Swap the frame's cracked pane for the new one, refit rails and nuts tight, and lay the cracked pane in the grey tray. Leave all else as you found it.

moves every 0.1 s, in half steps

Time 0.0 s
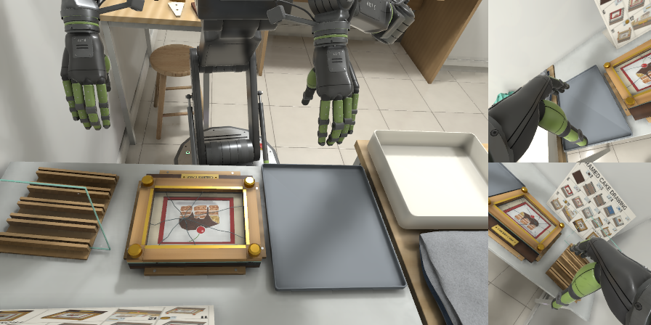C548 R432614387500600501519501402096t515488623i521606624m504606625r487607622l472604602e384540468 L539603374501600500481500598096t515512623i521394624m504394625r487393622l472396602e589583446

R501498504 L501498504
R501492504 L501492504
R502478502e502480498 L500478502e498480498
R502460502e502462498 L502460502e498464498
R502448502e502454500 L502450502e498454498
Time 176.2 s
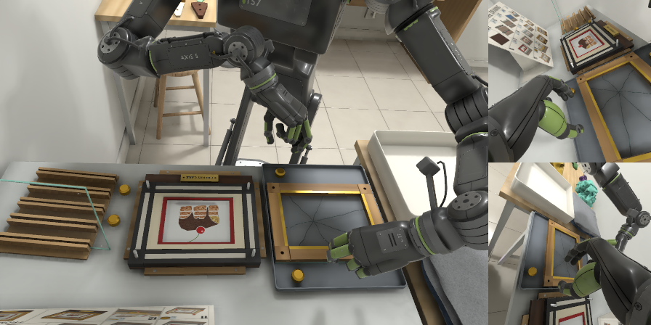C548 R528626380500598481593493465040t515519624i524574625m506576625r490540566l479539560e436603419 L557638321498598520599499513057t515493624i524421625m506420625r490460566l479461559e618596376

R411456473501536496500t500502500m500496500 Lt499500500m500501500
R406456466501538496500t500499500i500499500m500499500 Lt500501500i500501500m500502500
R400456459501538496500r500500499l500500499 Lt500496500m500501500
R397458455501536494500t500501500i500499500r499500500l501500500 Lt500495500
R397460453501536494500i500499500r500500499l500500499 L500498502t500495500
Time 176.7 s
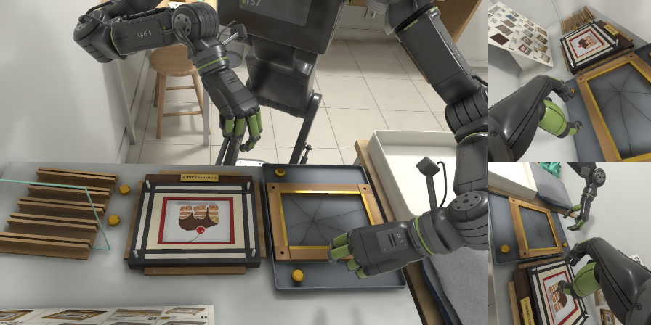C548 R499614368499598482572488432037t515520624i524572625m506572625r490540565l479539559e422598428 L557638321498598520599499513048t515486625i524423626m506423625r490460566l479461559e618596376

R394460449501536496500t500503500m500499500r500500501l500500501 Lt500499500m500501500
R392460448501536496500t500501500r500501500l500499500 Lt500498500m500499500
R392464448499536496500t500501500r500500501l500500501 Lm500499500
R392468448499534496500r500500499l500500499
R392470448501532496500r500500501l501500500
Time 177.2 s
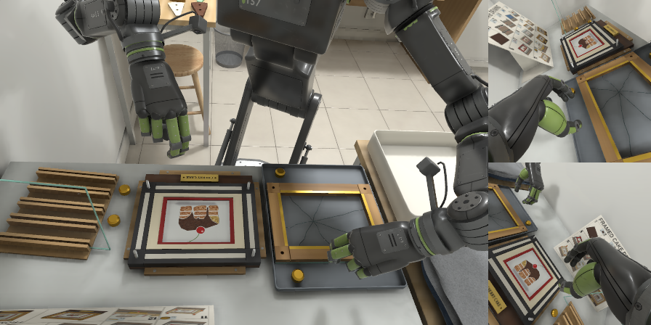C548 R472605354498599484548487413035t515522624i524571625m506571625r490540566l478539560e413591434 L557638321498598520599499513046t515484625i524423626m506422625r490460566l479461559e618596376

R393472452501530496500 Lm500501500
R395476453499530496500r500500501
R398480457499528496500
R403484462499526496500
R406488468499524496500
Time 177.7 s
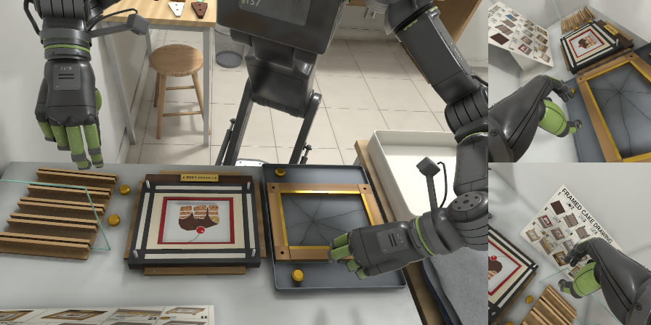C548 R442600340499599486520486403034t515522624i524571625m506571625r490540566l479539560e410586435 L557638321498598520599499513046t515484625i524423626m506423625r490460566l479461559e618596376

R409494473500522498500
R410498477500522498500
R410506479500520498500
R413510481500518498500
R422510485500516498500
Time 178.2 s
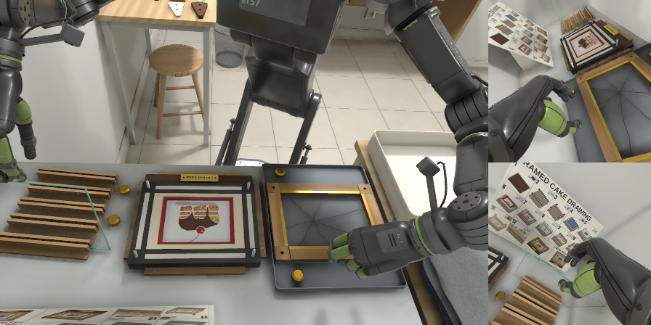C548 R417601333499599487501487401034t515522624i524571625m506571625r490540566l479539560e409583434 L557638321498598520599499513046t515484625i524423626m506423625r490460566l479461559e618596376

R438508488498512498500
R458506492498508500500
R481502498
R496500503500502500500
hold
hold
